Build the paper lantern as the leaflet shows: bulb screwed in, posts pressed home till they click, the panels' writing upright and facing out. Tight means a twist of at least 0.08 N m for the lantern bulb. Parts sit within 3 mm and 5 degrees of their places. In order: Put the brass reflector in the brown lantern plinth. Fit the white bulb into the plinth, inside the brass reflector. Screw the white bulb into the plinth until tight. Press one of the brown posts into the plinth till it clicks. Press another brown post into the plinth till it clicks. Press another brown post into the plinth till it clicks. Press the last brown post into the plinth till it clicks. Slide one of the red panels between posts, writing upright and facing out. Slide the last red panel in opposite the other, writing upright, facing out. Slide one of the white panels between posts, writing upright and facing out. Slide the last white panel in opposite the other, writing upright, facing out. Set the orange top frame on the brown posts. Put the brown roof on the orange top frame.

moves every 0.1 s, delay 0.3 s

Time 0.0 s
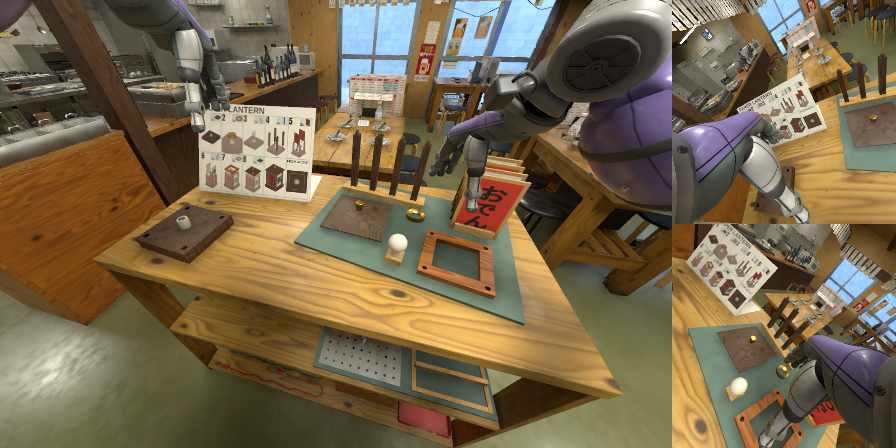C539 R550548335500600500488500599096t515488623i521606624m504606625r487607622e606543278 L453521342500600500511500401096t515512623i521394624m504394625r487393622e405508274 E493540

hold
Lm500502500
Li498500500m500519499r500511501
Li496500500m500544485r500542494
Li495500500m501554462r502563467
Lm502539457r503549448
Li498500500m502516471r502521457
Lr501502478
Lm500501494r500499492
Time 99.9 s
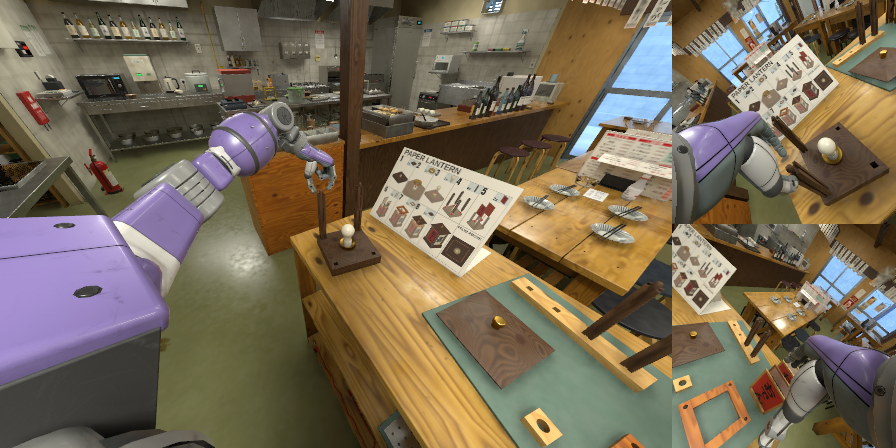C536 R625549237500600500565500576096t515488623i521606624m504606625r487607622e598530150 L490577402500600502407500463019t515477624i515430625m507457573r490460566e437545330 E540537

L527497500503494501500
L514499500
hold
hold
hold
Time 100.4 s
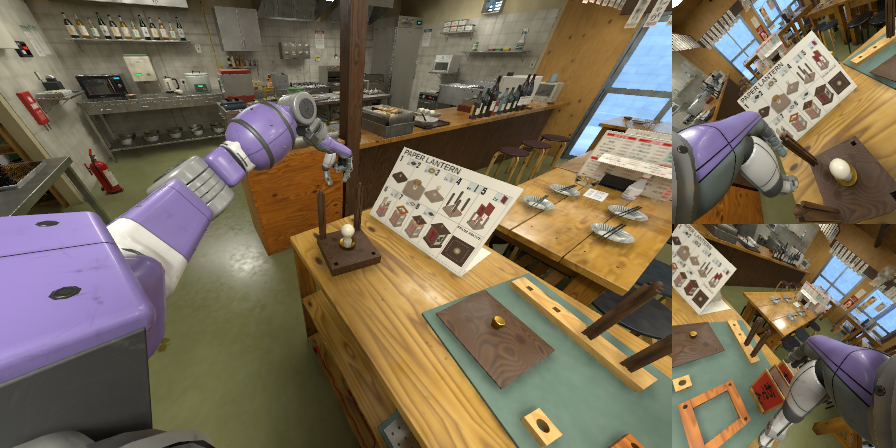C536 R625549237500600500565500576096t515488623i521606624m504606625r487607622e598530150 L502573402497600506411500454019t515477624i515430625m507457574r490460566e441545332 E540537

B500499498
B499494490
B497486477
B494478465
B492471455
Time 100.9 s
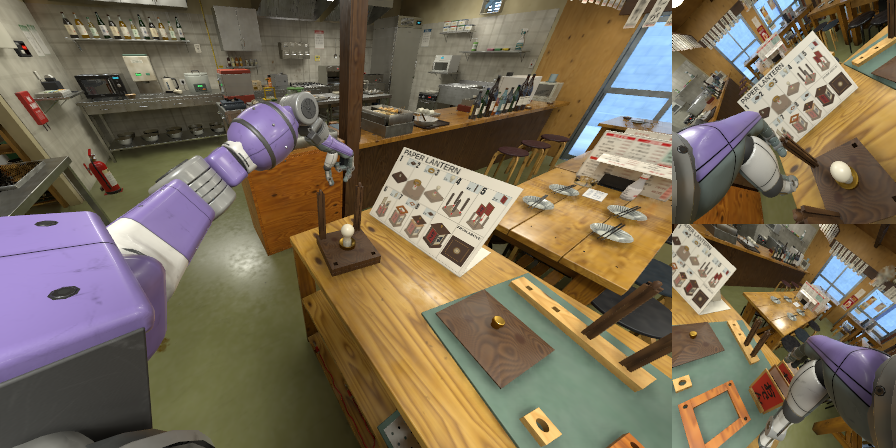C536 R625549237500600500565500576096t515488623i521606624m504606625r487607622e598530150 L503573402497600506411500454019t515477624i515430625m507457574r490460566e442545332 E540537

B492468451
B492469450
B492472454
B494477462
B496483473
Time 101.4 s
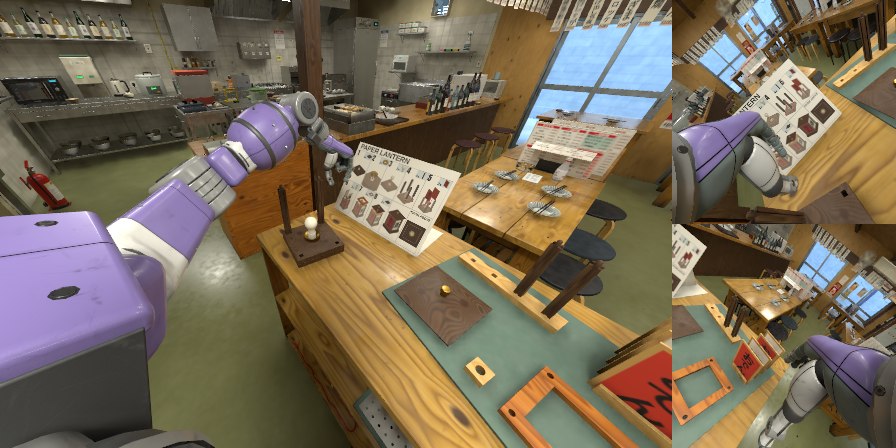C536 R625549237500600500565500576096t515488623i521606624m504606625r487607622e598530154 L503573402497600506411500454019t515477624i515430625m507457574r490460566e439545333 E540537

B498492487
L498502502500500500500 B500496492
B501491485
B501482472
L505498497 B500474461
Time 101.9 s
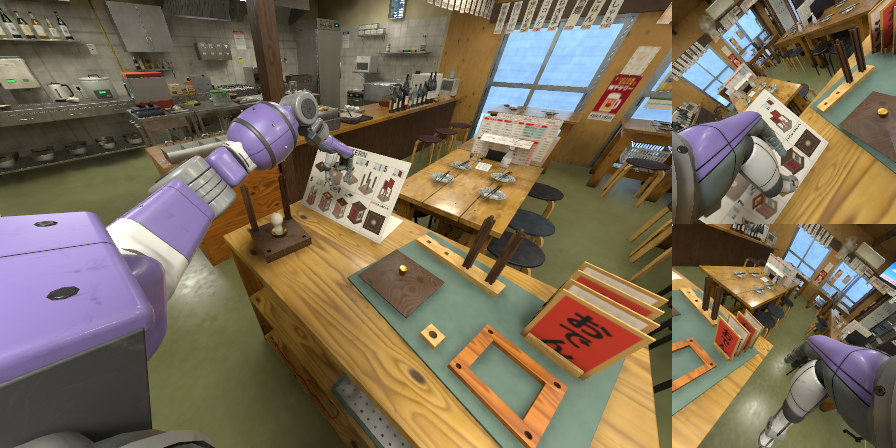C536 R625549237500600501565500576096t515488623i521606624m504606625r487607622e598530151 L502573402497600506411500454019t515477624i515430625m507457574r490460566e441545332 E540537

B499470453
B499468449
B500469452
B500473458
B500479466
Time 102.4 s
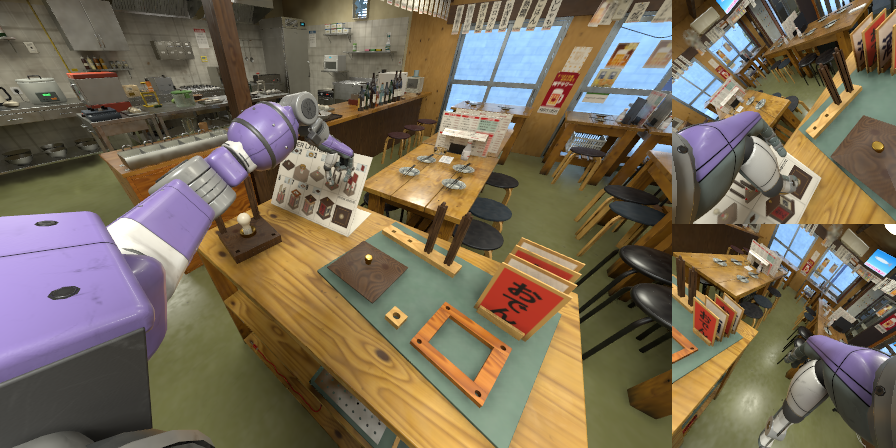C536 R625549237500600500565500576096t515488623i521606624m504606625r487607622e598530153 L503573402497600506411500454019t515477624i515430625m507457574r490460566e438545332 E540537

B500487479
hold
hold
hold
hold
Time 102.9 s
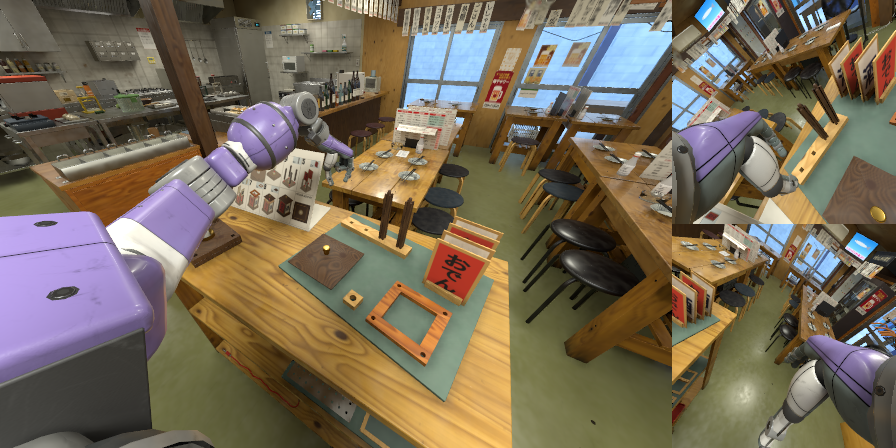C536 R625549237500600501565500576096t515488623i521606624m504606625r487607622e598530151 L502573402496600506411500454019t515477624i515430625m507457574r490460566e442545332 E540537

hold
hold
hold
hold
hold
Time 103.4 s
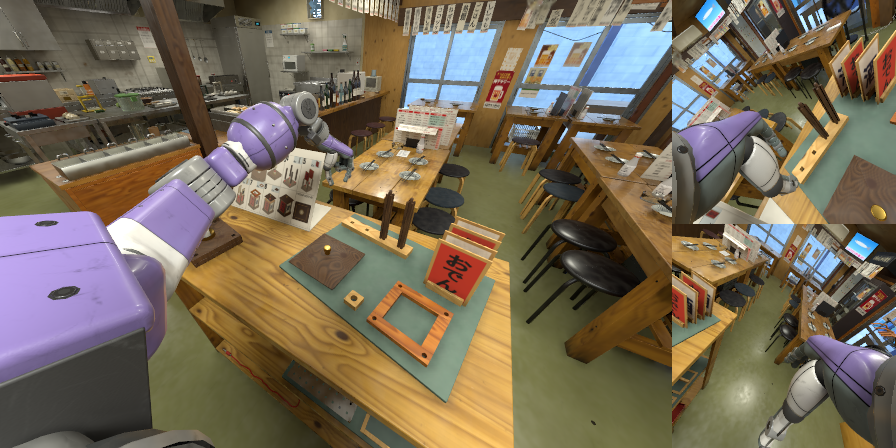C536 R625549237500600500565500576096t515488623i521606624m504606625r487607622e598531150 L502573402497600506411500454019t515477624i515430625m507457574r490460566e442545332 E540537

L511500500501497501500
L524501500503494502500
L536502499504492502500
L544503499505489503500
L548504499506488504500
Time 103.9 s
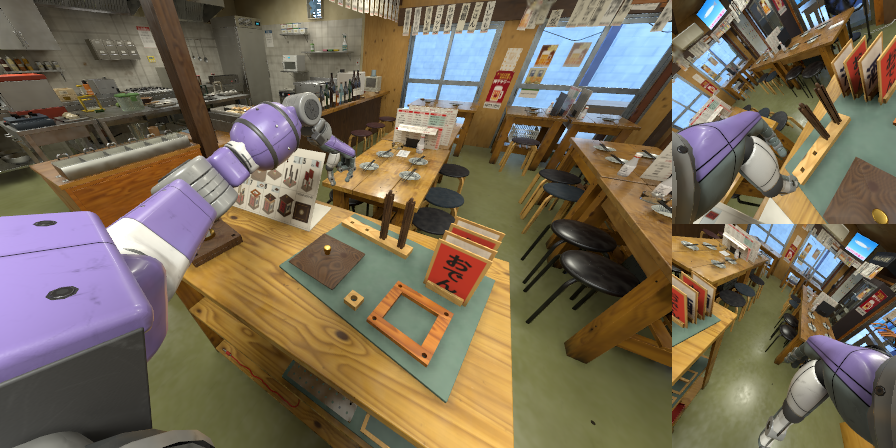C536 R625549237500600500565500576096t515488623i521606624m504606625r487607622e598531150 L505573402496600507413500451019t515477624i515430625m507457574r490460566e443545332 E540537

L549505499506488504500
L549505499505488504500
L546503500505488504500
L537502500504491504500
L528501500504493503500
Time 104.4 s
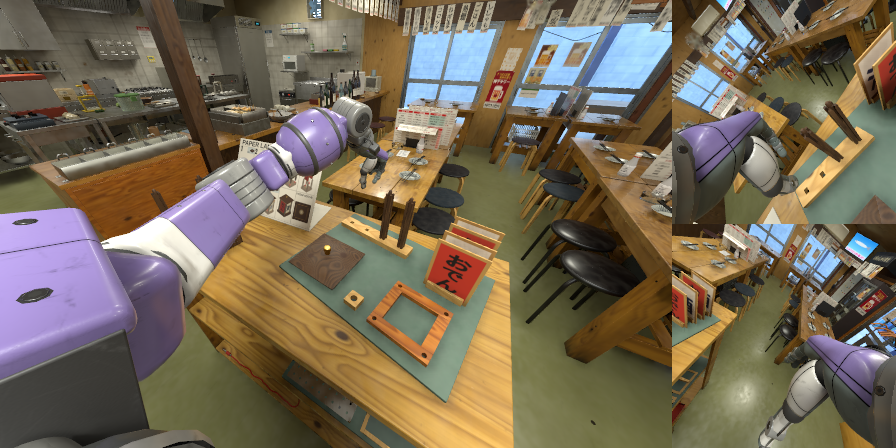C536 R625549237500600500565500576096t515488623i521606624m504606625r487607622e598531150 L528575402488598514424500435019t515477624i515430625m507457574r490460566e458546334 E540537

L515500500
hold
L500500500500500500500
hold
L500500500
